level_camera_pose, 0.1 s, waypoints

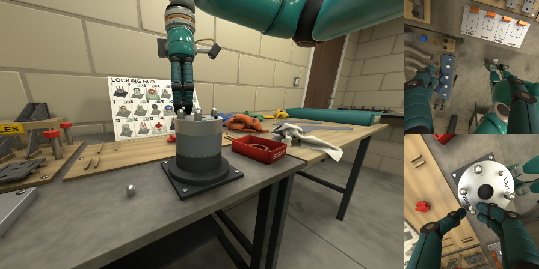R -44 18 317, 0 100 0, 15 0 -99, 18, tips 0 -18 145, 12 17 146, -12 17 146. L -460 -243 -172, 0 100 0, 77 0 64, 126, tips 0 75 145, 12 -74 147, -12 -74 147. Base. Head -40 15. Camera 1020, 0 26 97, 100 0 0
R489505329500600500515500401018t500500500i500500500m500500500 L385439207500600500577500564126t500500500i500500500m500500500 B500500500 E500500

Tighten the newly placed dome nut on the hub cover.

R489505329500600500562500421018 E502500
